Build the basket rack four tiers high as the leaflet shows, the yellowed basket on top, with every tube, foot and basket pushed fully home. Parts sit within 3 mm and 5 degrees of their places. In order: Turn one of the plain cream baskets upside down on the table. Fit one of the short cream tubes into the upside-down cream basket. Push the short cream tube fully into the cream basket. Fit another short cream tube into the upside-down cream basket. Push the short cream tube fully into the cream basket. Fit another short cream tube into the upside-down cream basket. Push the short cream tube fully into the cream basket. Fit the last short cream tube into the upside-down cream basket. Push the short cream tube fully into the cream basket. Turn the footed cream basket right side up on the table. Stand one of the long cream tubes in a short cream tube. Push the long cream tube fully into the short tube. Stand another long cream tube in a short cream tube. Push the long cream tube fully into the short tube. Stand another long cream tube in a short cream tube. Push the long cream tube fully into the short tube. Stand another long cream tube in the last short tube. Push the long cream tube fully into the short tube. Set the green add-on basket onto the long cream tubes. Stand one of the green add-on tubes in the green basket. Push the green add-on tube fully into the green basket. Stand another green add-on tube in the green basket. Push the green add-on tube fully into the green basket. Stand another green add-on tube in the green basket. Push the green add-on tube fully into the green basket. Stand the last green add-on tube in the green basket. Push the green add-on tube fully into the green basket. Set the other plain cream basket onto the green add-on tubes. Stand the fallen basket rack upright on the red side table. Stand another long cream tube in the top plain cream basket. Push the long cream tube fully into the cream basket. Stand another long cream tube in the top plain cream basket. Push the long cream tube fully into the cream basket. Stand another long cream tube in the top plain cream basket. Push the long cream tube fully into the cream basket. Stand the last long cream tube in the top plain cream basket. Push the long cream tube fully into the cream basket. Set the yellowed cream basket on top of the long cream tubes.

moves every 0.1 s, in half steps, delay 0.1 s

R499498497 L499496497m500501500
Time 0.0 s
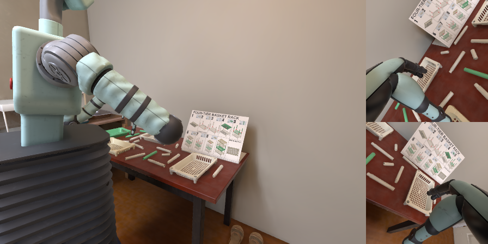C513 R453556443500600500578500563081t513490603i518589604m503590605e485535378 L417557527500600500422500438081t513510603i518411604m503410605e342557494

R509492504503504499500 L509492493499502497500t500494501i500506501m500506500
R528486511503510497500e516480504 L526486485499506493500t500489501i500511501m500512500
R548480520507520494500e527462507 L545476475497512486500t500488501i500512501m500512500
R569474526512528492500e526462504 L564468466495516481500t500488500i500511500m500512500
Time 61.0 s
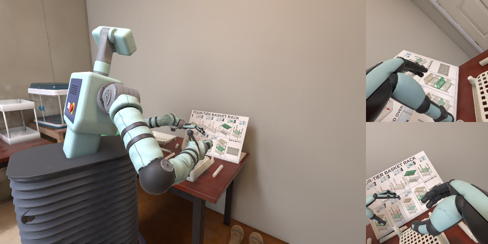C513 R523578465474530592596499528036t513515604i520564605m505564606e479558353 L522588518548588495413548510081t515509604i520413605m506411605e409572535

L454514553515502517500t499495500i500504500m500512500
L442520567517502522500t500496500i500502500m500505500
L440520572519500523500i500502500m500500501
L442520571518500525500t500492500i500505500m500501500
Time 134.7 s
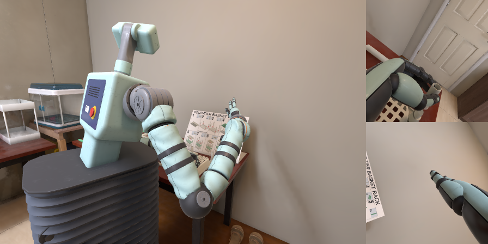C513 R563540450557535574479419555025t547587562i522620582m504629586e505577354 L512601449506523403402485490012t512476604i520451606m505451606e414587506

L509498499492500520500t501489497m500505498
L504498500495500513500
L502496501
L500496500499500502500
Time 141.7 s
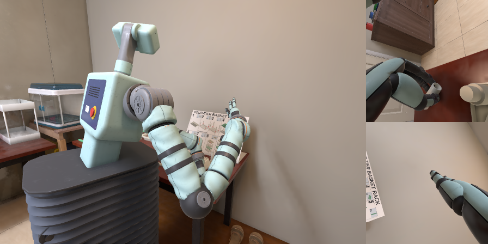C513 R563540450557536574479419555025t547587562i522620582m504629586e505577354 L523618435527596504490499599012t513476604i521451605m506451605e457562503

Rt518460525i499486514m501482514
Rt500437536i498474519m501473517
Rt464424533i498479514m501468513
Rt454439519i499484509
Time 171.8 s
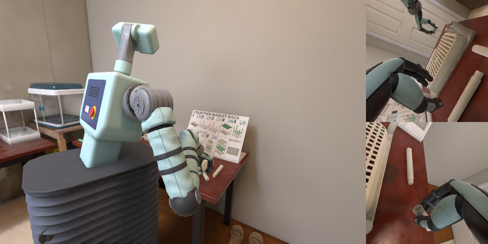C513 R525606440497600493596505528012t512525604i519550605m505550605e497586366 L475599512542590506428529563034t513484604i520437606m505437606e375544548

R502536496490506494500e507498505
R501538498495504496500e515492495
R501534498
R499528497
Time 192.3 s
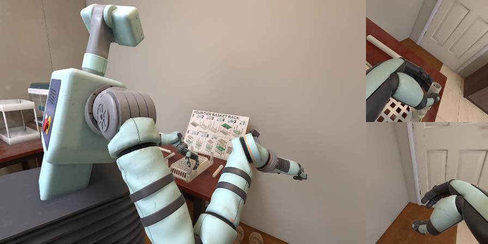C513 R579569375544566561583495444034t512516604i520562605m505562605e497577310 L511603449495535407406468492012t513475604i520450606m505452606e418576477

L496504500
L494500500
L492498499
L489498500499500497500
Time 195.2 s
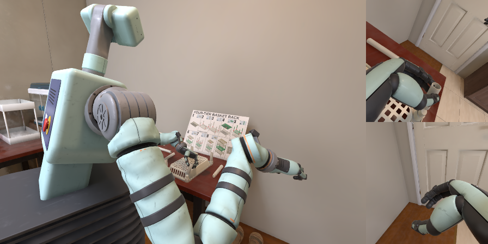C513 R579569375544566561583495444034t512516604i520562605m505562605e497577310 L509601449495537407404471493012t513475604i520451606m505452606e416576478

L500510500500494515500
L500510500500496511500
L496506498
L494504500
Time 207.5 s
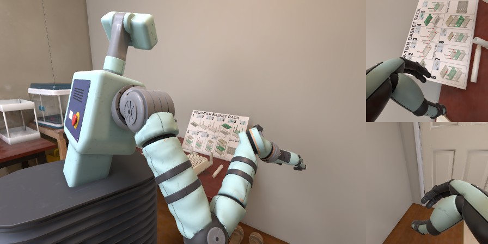C513 R589569389544566561583495444034t512516604i520562605m505562605e507577325 L479576532515587546409530473055t513495604i521427605m505427605e377543519

L497498501519530486500
L497500501519530486500
L497500501518530488500
L497500501519530491500
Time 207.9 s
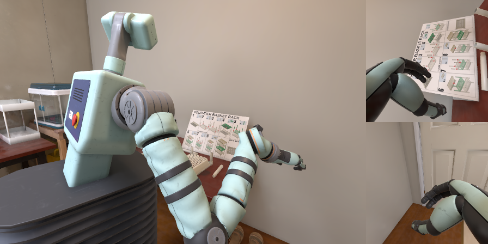C513 R589569389544566561583495444034t512516604i520562605m505562605e507577325 L479575533536577552409542499055t513495604i521427605m505427605e369541517

L497502501519532491500
L496502500519532491500
L496502500520530493500
L496502498519530495500
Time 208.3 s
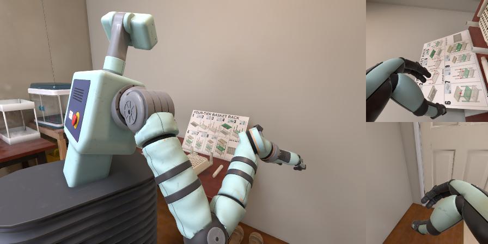C513 R589569389544566561583495444034t512516604i520562605m505562605e507577325 L479576534553566553416547527055t513495604i521427605m505427605e364541515

L496502498519530495500
L494504498521532496500
L494504500521532496500
L494502500520530498500
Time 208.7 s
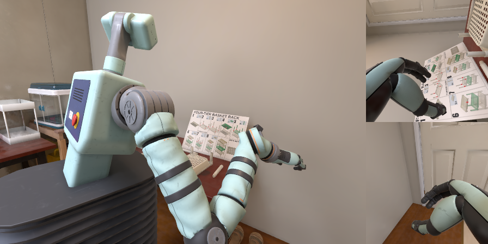C513 R589569389544566561583495444034t512516604i520562605m505562605e507577325 L479577533567556548427543553055t513495604i521427605m505427605e363543513

L494504498520530499500
L494504498520532499500
L493504497521532502500
L493504497521532502500
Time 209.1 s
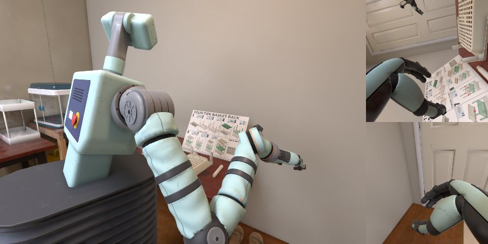C513 R589569389544566561583495444034t512516604i520562605m505562605e507577325 L478578533580548537445532577055t513495604i521427605m505427605e365542514

L492504499520532504500
L493504497517528505500
L494502498510518502500
hold
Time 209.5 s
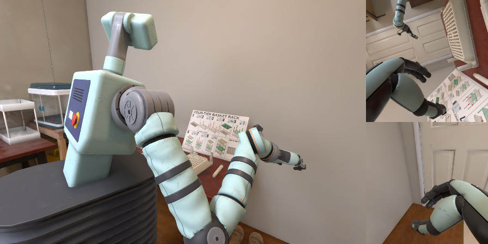C513 R589569389544566561583495444034t512516604i520562605m505562605e507577325 L477580532585545527462519590055t513495604i521427605m505427605e367540516

hold
hold
hold
L501496498
hold
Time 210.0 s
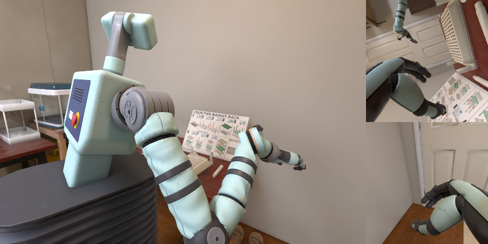C513 R589569389544566561583495444034t512516604i520562605m505562605e507577325 L477580532586545524464518592055t513495604i521427605m505427605e368540517

hold
L499498497
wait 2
L497500497509514504500
L493504497517526505500
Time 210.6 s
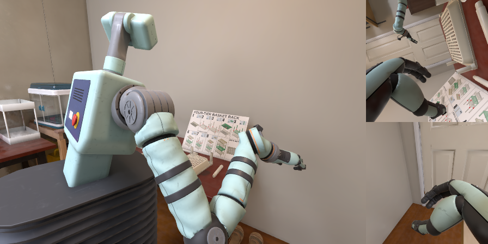C513 R589569389544566561583495444034t512516604i520562605m505562605e507577325 L477580532586545524466517592055t513495604i521427605m505427605e368540517

L491506496519530506500
L491506496518532508500
L491506496518532509500
L492506494519532512500
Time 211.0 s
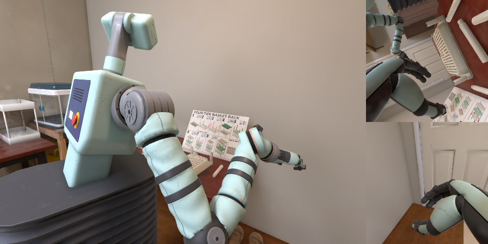C513 R589569389544566561583495444034t512516604i520562605m505562605e507577325 L475582531588547510488502599055t513495604i521427605m505427605e373537520

L490508494519532512500
L490508494516530513500
L490508494515530515500
L490508492517530516500
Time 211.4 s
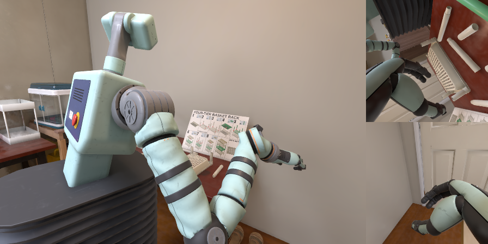C513 R589569389544566560583495444034t512516604i520562605m505562605e507577325 L473585530584555496512489599055t513495604i521427605m505427605e378534523

L490508492517530518500
L489508491514530519500
L489510491513528521500
L489512491515528521500
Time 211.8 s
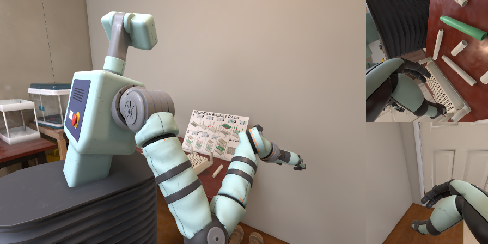C513 R589569389544566560583495444034t512516604i520562605m505562605e507577325 L470588528573566484537481591055t513495604i521427605m505427605e385531525

L488512488514528523500
L488512486512526524500
L486514486511524526500
L486514486513524527500
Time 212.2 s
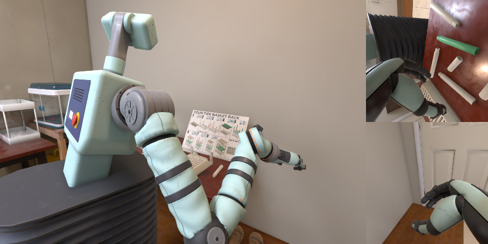C513 R589569389544566560583495444034t512516604i520562605m505562605e507577325 L467592525557580478558481579055t513495604i521427605m505427605e393529527

L485516485512522529500
L483518484509520530500
L483524482509518530500
L483528482507516529500
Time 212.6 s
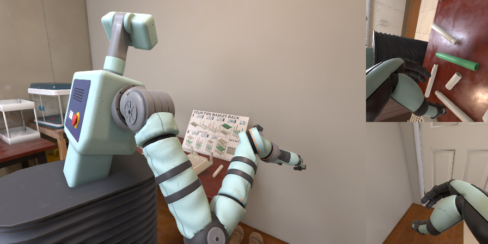C513 R589569389544566560583495444034t512516604i520562605m505562605e507577325 L463597522534591477573490567055t513495604i521427605m505427605e401528528

L486534486505512524500
L489540489506508518500
L492534492504506510500
L496522494
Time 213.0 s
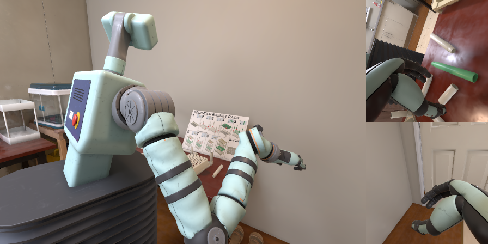C513 R589569389544566561583495444034t512516604i520562605m505562605e507577325 L460607519516596479580500560055t513495604i521427605m505427605e410532527

L497508497
hold
L498498499
hold
hold
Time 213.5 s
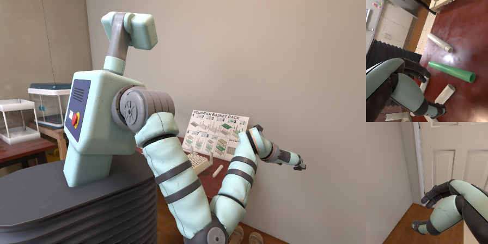C513 R589569389544566561583495444034t512516604i520562605m505562605e507577325 L460608519516597479580500560055t513495604i521427605m505427605e410533527

hold
L499506497t500494500i499505500m500505500
L497518497501502503500
L497526497t500494500i500505500m500505500
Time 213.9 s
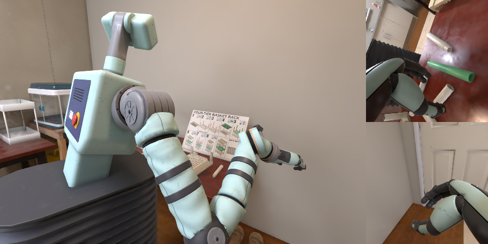C513 R589569389544566561583495444034t512516604i520562605m505562605e507577325 L460610519516597479580500560050t513492604i520429605m505429605e410533526

L499528497500502500500t500495500i500505500m500505500
L499526497t500496500i500505500m500505500
L498522499t500496500i500505500m500505500
L498514499t500496500i500505500m500505500
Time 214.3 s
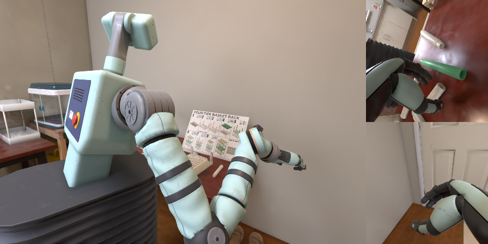C513 R589569389544566561583495444034t512516604i520562605m505562605e507577325 L459616519515597479581501559038t513486604i520436605m505436605e413537525

L498506499t500496500i500505500m500505500
L498502499t500496500i500505500m500506500
Lt500496500i500505500m500506500
Lt499496500i500506500m500506500
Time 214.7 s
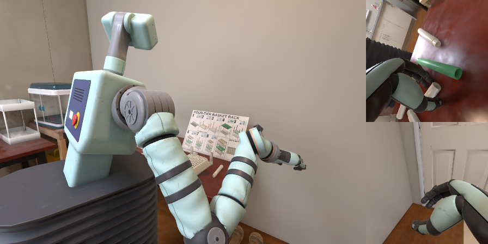C513 R589569389544566561583495444034t512516604i520562605m505562605e507577325 L459619519515597479581501559027t513482604i520442605m505442606e413539524

Lt499496500i500506500m500506500
Lt500496500i500506500m500506500
Lt500496500i500506500m500506500
Lt500495500i500506500m500506500
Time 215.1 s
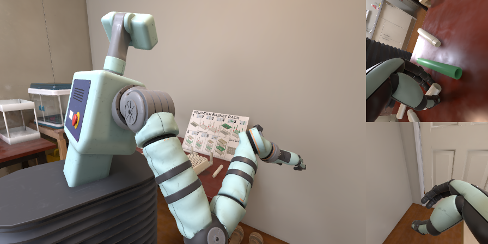C513 R589569389544566561583495444034t512516604i520562605m505562605e507577325 L459619519515597479581501559016t513478605i520449606m505449606e413539524

L498496499t500499500i500503500m500501500
L498490499t501493498i499503498m500503498
L498482499t501487496i499505497m500505496
L499468497t502483495i499507497m499507496
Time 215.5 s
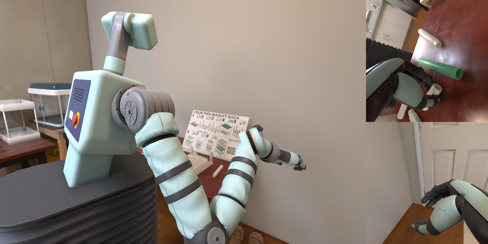C513 R589569389544566561583495444034t512516604i520562605m505562605e507577325 L459617519515597479581500559013t513477605i520451605m506451606e413538525

L499458497
L498456499m499508497
L500460500
L498476499500500500500i498508497
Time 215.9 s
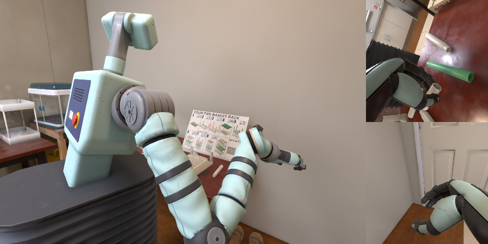C513 R589569389544566561583495444034t512516604i520562605m505562605e507577325 L459609519515597479581500559012t513476604i521451605m505452605e411533526

hold
hold
L503492493495496496500
L509484484489492489500
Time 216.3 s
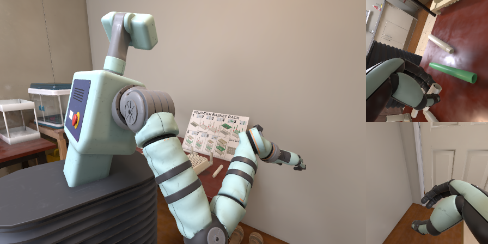C513 R589569389544566561583495444034t512516604i520562605m505562605e507577325 L459607519515597479581500559012t513476604i520451605m505452605e410532527

L512478477483486484500
L516476472477482482500
L517478470475478481500
L517478470475476483500
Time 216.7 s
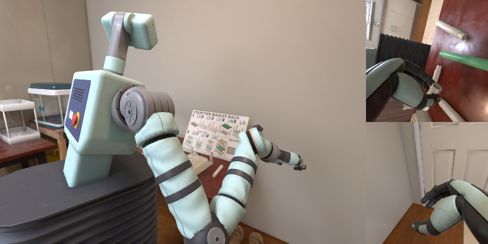C513 R589569389544566561583495444034t512516604i520562605m505562605e507577325 L463603513529590469573500568012t513476604i520451605m505452605e406533527

L517480470473476487500
L516484472474474489500
L515484474474472489500
L513484473473472491500
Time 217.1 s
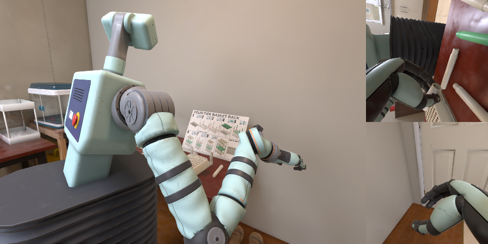C513 R589569389544566561583495444034t512516604i520562605m505562605e507577325 L468599507545580460559508580012t513476604i520451605m505452605e400537526

L513486473474472496500
L513488473473474497500
L513488475473474497500
L514488476474472500500e478534485
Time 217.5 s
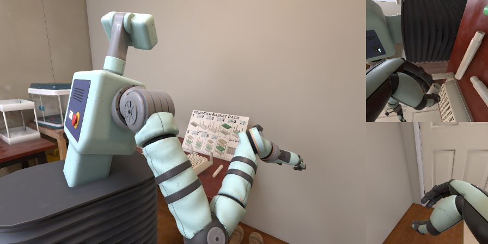C513 R589569389544566561583495444034t512516604i520562605m505562605e507577325 L472596501556570455542523588012t513476604i520451605m505452605e395542524

L514490477473472502500
L512490477473474502500t500484495m500507497
L512490477474474505500
L512490477474474506500
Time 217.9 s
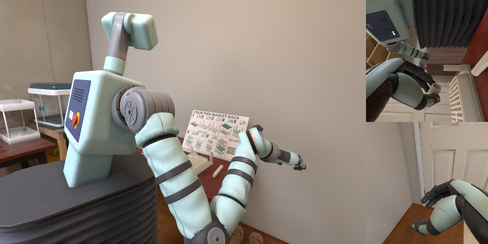C513 R589569389544566561583495444034t512516604i520562605m505562605e507577325 L475594496564562454522542588012t513476604i520451605m505452605e390549520

L512490477472474506500
L512492477473476508500
L512492477473476508500
L511492479473476508500
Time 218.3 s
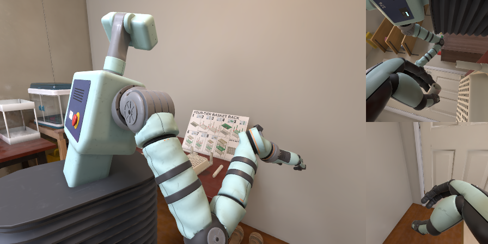C513 R589569389544566561583495444034t512516604i520562605m505562605e507577325 L478593491569557455503560580012t512476604i520451605m506452606e386554517

L511492479472476510500
L513494479472478510500
L511494479471478512500
L511494479473478513500
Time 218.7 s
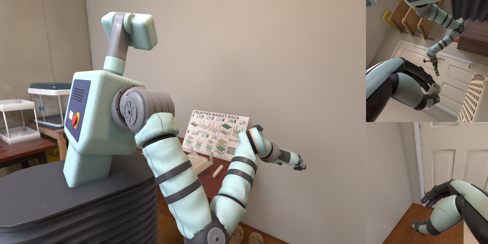C513 R589569389544566561583495444034t512516604i520562605m505562605e507577325 L482592487572553455484575564012t512476604i520451605m506452606e382560512

L511494479473480513500
L511494479471480514500
L512494481471480514500
L511494483475482513500
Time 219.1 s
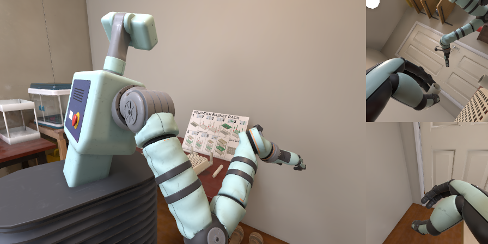C513 R589569389544566561583495444034t512516604i520562605m505562605e507577325 L485591482573551455467584542012t512476604i520451605m506452606e378564507

L505496487484490508500t502484495
hold
hold
hold
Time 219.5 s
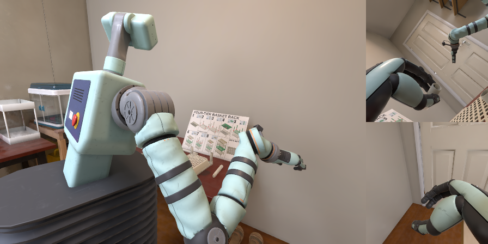C513 R589569389544566561583495444034t512516604i520562605m505562605e507577325 L486591480574550455460586531012t512476604i520451605m506452606e377567505

L506496492489492506500
L511494483475484513500
L510496480472482516500
L510496480472484516500
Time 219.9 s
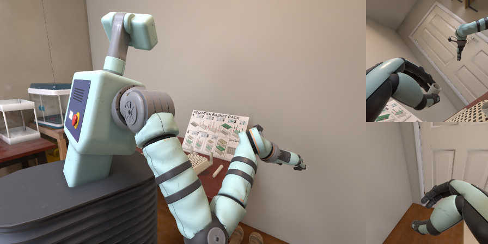C513 R589569389544566561583495444034t512516604i520562605m505562605e507577325 L488590478574550454452586517012t512476604i520451605m506452606e376568503

L512496481470484516500
L510498480472484516500
L510498480472484516500
L512498481469484517500
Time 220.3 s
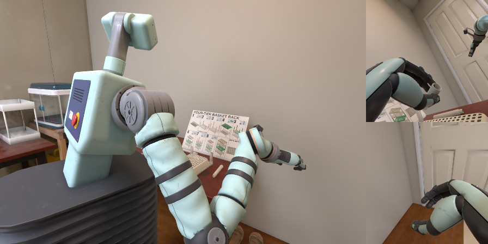C513 R589569389544566561583495444034t512516604i520562605m505562605e507577325 L491590474573549452440579489012t512476604i520451605m506452606e375573497

L512498481469486517500
L510496480472488516500
L510498480471486518500
L512500481469486517500
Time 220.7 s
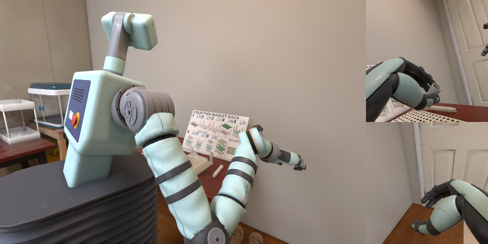C513 R589569389544566561583495444034t512516604i520562605m505562605e507577325 L493590470572547449433567468012t512476604i520451605m506452606e375575494

L512500481469488517500
L510498480471488518500
L510500480471488518500
L512500481469490517500
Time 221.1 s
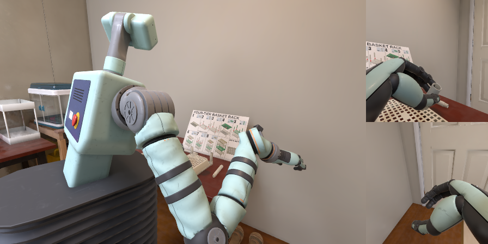C513 R589569389544566561583495444034t512516604i520562605m505562605e507577325 L496591466571544445429547447012t512476604i520451605m506452606e376579488

L511500483469490517500t503484495i498507498m499508496
L511500483469490517500
L512502481469490517500e517514479
L512504481470490520500e519514480
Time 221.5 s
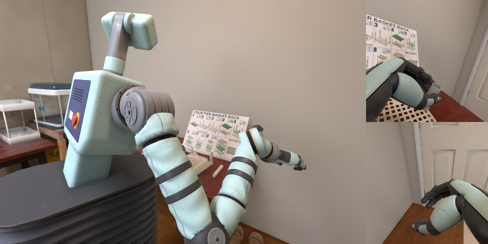C513 R589569389544566561583495444034t512516604i520562605m505562605e507577325 L499592462569539440429522433012t514476604i519450606m505452605e379583483

L512504481470492520500
L513502479469492517500
L513504479469492517500
L512506481469492517500t500485495m500507497
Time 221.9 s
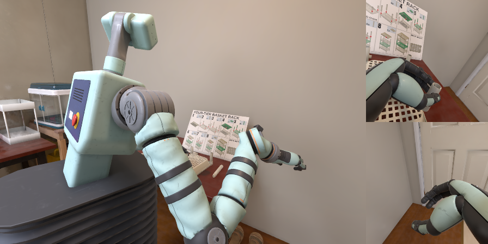C513 R589569389544566561583495444034t512516604i520562605m505562605e507577325 L503593456568533435433491426012t514476604i519450606m505452605e384588476

L511510483471494518500
L509514484474494515500
L507522488480494511500
L503526493488496508500
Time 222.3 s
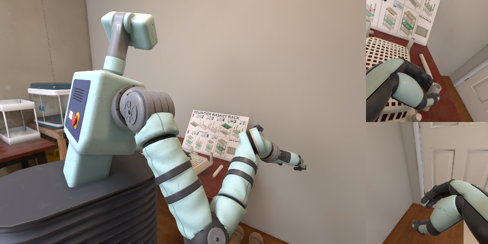C513 R589569389544566561583495444034t512516604i520562605m505562605e507577325 L505596453568528432438471427012t513476604i519450606m505452606e388589472

L500522496493500506500
L499516497497500503500
hold
hold
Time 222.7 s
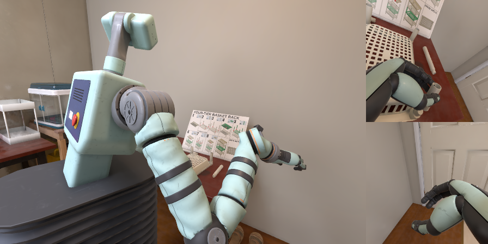C513 R589569389544566561583495444034t512516604i520562605m505562605e507577325 L506601452567527431440465428012t513476604i519450606m505452606e388590470

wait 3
L497498501
hold
Lt499485495
hold
hold
